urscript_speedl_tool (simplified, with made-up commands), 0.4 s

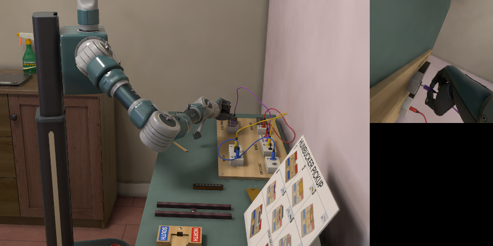R 208 643 1856, 91 32 27, -30 3 95, 0, tips 18 35 108, 19 54 110, 7 46 62, -11 44 55, -22 42 50. Base. Camera 713, 1 34 94, 100 -2 0

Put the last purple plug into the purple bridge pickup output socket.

speedl(in_tool([0.005, 0.001, 0.002, 0.00, 0.00, 0.00]), a=5)
rq_move(255)
set_thumb([0.000, 0.000, 0.000])
set_index([0.000, 0.000, 0.000])
set_middle([0.000, 0.000, 0.000])
set_ring([0.000, 0.000, 0.000])
set_little([0.000, 0.000, 0.000])
set_base([0.000, 0.000, 0.000])
